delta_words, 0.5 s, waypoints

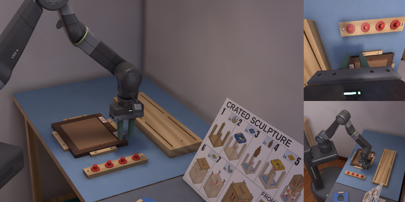R -72 837 1459, -5 100 -2, -87 -6 -49, 28. Base. Camera 905, 1 43 90, 100 -3 0

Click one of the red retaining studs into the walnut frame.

R right 41 down 9 near 68 tipaway 1 tipright 3 B500500500
